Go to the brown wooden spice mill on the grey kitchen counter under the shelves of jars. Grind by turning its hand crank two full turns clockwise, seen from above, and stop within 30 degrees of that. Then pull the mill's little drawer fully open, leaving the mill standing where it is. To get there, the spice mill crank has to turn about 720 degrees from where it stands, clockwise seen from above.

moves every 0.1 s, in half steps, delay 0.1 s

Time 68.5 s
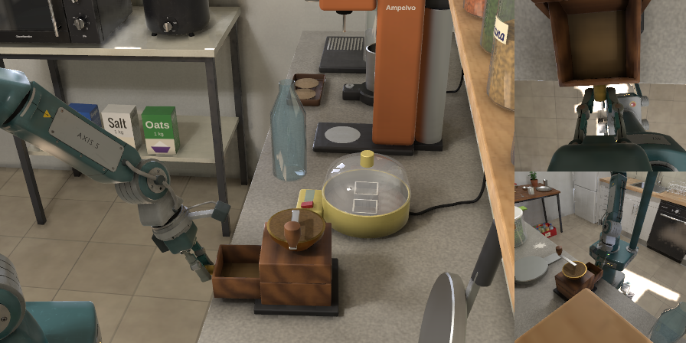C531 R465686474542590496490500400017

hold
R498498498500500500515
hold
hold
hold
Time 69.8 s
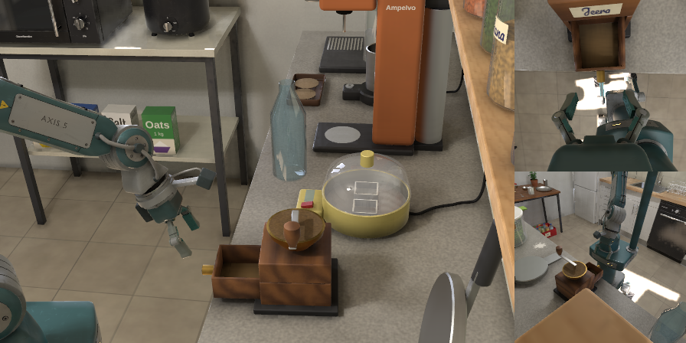C531 R460666474542590496491500400068

R500452498
R500472498
hold
hold
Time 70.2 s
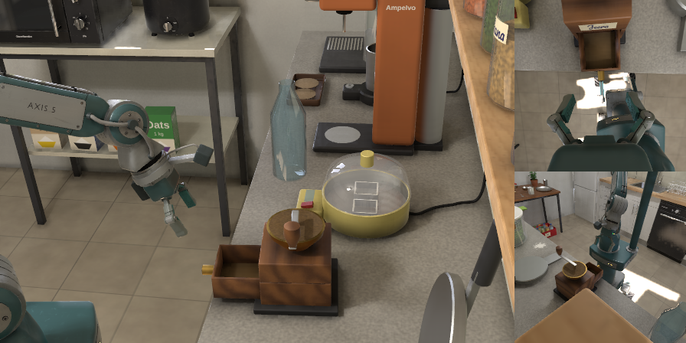C531 R460660474542591496490500400070

hold
hold
hold
R500498498
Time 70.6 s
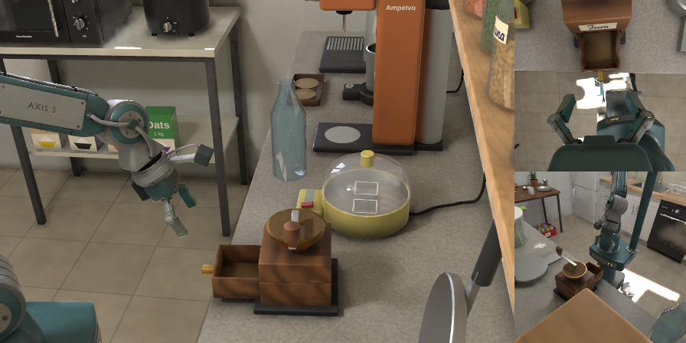C531 R460660474542591496490500400070

hold
R500498498
hold
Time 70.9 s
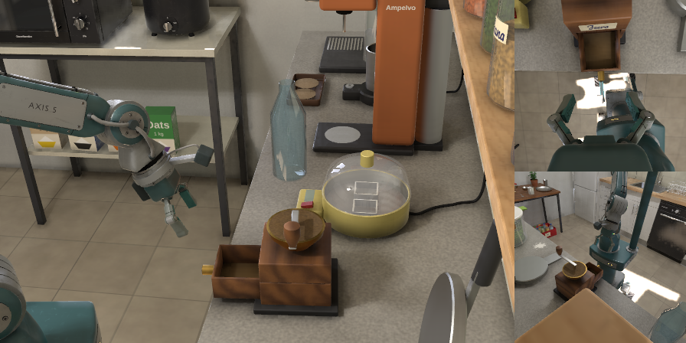C531 R460660474542591496490500400070

hold
hold
hold
hold
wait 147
done
